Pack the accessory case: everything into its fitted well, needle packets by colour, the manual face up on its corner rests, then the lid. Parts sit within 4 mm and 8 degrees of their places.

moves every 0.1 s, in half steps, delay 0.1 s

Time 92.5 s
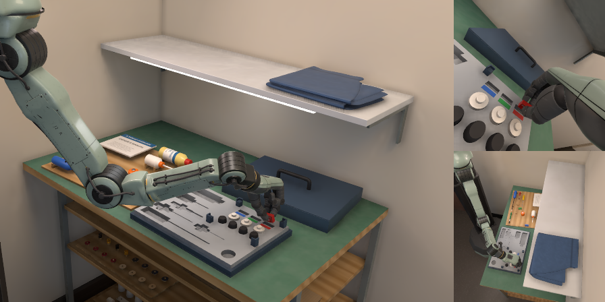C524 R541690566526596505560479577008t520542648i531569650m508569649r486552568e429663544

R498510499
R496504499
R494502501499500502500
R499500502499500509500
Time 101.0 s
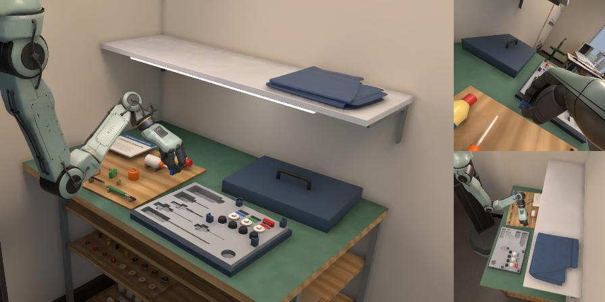C524 R467684629517598513587491451008t519541648i530569650m508568649r486549573e389675570

R553492453506464494500r500501497
R553498453506464494500
R553500453504466493500r500501497
R553502453506466492500
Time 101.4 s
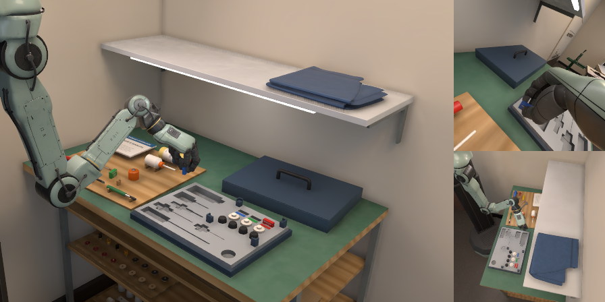C524 R477682620515597520596491473008t519541648i530569650m508568649r486550569e388677562

R553502453507464493500
R553502453506464494500r500501499
R554502454506466494500
R554502454507466493500
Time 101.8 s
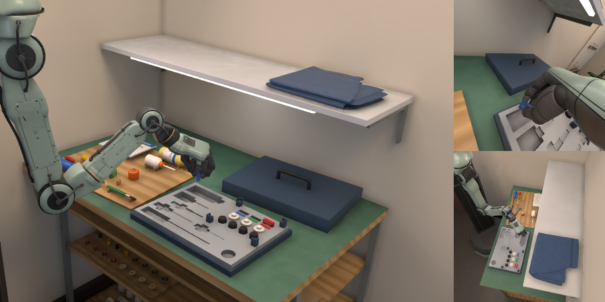C524 R490682609512595528599487503008t519541648i530569650m508568649r486551567e389677555

R554502454507466493500
R554500454506466494500
R555500453506466494500
R555502453506466494500
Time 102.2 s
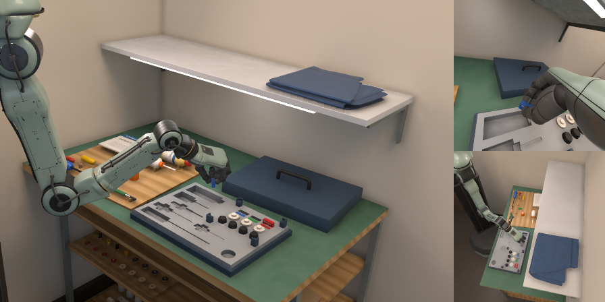C524 R502682600507593535594482528008t519541648i530569650m508568649r486551567e398676552

R554500454506466494500
R554500454506466494500
R554500454505466496500
R553502456505466496500
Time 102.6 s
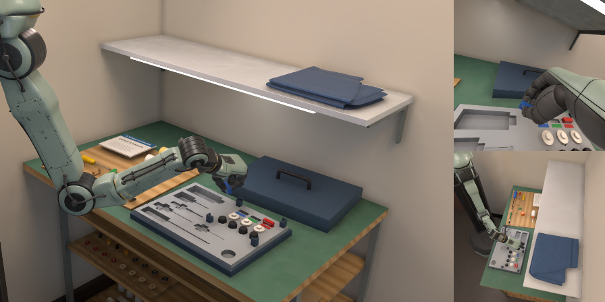C524 R512682591502591540584477548008t519541648i530569650m508568649r486551567e410672549

R549512458503466495500
R544524462503470495500
R531532475502482497500
R512536489501492498500
